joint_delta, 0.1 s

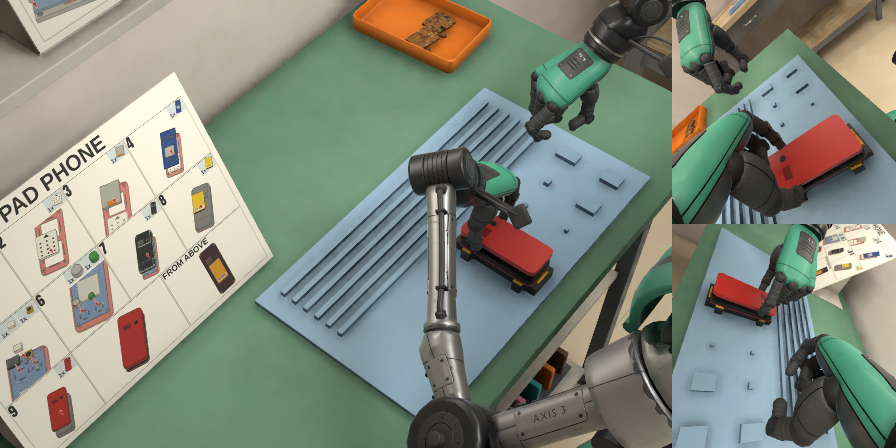R joints 111 70 -125 121 101 -36 -24, 405 -167 90, 0 0 -100, 43 90 0, 17, tips 17 24 106, 17 70 108, 6 43 74, -10 40 66, -22 39 60. L joints 41 32 -48 108 74 -77 -37, 393 12 57, -3 -1 -100, 0 100 -1, 31, tips 15 -15 124, 15 -77 125, 7 -45 63, -10 -42 56, -22 -42 51. Torso joints 299. Base. Camera -29 835 1180, 41 -48 -78, -77 -64 -1

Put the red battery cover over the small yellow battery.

R500500500500500500500501t500500500i500500500m500500500r500500500l500500500 L492501497495496509491485t500485498i502516497m500500500r500500500l501500500 B500500500
